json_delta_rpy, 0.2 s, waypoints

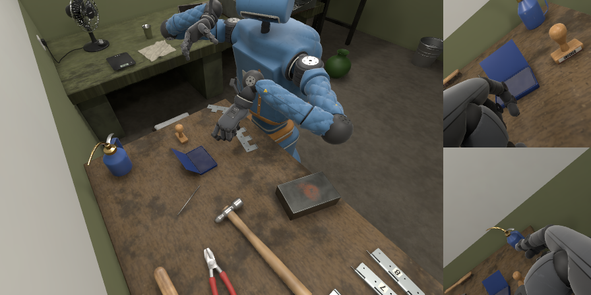R 434 -12 263, 31 91 -27, 92 -36 -18, 96, tips 17 -13 122, 29 106 123, 6 107 125, -18 107 121. L 507 262 45, 0 0 -100, -99 -16 0, 22, tips 17 -20 107, 26 -73 109, 6 -44 75, -13 -40 67. Camera 842 752 675, -34 -55 -76, -82 57 -4

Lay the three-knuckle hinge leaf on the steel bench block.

{"right": {"position": {"x": 0.2, "y": -1.1, "z": -1.0}}, "left": {"position": {"x": -11.0, "y": 1.5, "z": 5.0}, "rotation": {"roll": 0.4, "pitch": 0.2, "yaw": 8.0}, "grip": 0.20, "thumb": {"thumb_x": 0.0, "thumb_y": -1.4, "thumb_z": 0.2}, "index": {"index_x": 0.2, "index_y": 2.7, "index_z": -0.2}, "middle": {"middle_x": 0.0, "middle_y": 0.2, "middle_z": 0.1}, "ring": {"ring_x": 0.2, "ring_y": 0.0, "ring_z": -0.2}}}
